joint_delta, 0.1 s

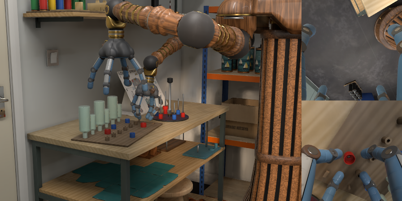R joints 47 92 -109 124 76 -64 93, 572 -129 891, 10 14 -98, 97 -25 7, 63, tips 0 -41 179, 41 0 179, 0 41 179, -41 0 179. L joints 84 96 -76 123 103 -99 130, 503 447 1136, 0 0 -100, 0 -100 0, 195, tips 0 110 179, 110 0 179, 0 -110 179, -110 0 179. Torso joints 317. Base. Camera -25 1847 1357, 27 -95 -18, -96 -27 0

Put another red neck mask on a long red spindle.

R500495496497494502500492t500505500i495500500m500495500r506500500 B500500500
